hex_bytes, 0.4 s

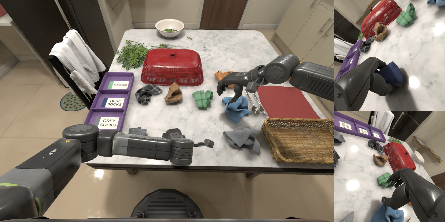R 252 464 424, -1 100 0, -64 -1 77, 44, tips 15 18 124, 21 76 125, 4 77 125, -12 77 122, -27 79 109. L 40 627 275, 0 100 0, 17 0 -98, 22, tips 15 -29 124, 21 -65 125, 4 -67 125, -12 -62 122, -28 -64 109. Base. Head 0 52. Camera 643, 0 80 60, 100 0 0

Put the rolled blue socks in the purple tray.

8008008008008008008BA8008008008008008008008008008008008008008008007FD80F7F27F9818800DDC7FD79E7E67FD83D7F48008098017FF8028027FF808800800800800800800
